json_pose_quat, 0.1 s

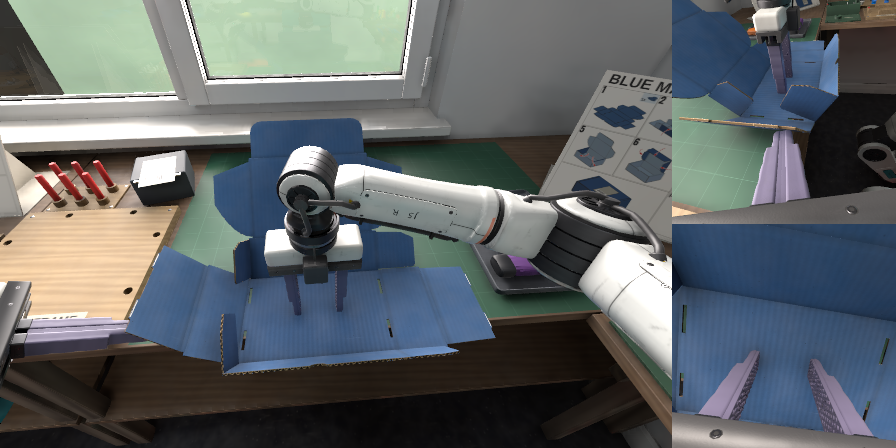R 431 1 775, 1 0 -100, 2 -100 0, 60. L 365 244 846, 27 -82 -50, -95 -31 0, 0. Base. Head -5 43. Camera 151 -7 1228, 72 -6 -69, -8 -100 0
{"right": {"position": [0.431, 0.001, 0.775], "rotation": [0.000, -1.000, -0.012, -0.003], "gripper": 0.060}, "left": {"position": [0.365, 0.244, 0.846], "rotation": [0.292, 0.700, -0.510, 0.405], "gripper": 0.000}, "base": [0.000, 0.000, 0.000], "head": [-0.081, 0.758]}

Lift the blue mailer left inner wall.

{"right": {"position": [0.429, 0.001, 0.763], "rotation": [0.001, -1.000, -0.016, -0.001]}, "left": {"position": [0.376, 0.198, 0.883], "rotation": [0.323, 0.659, -0.562, 0.381]}}
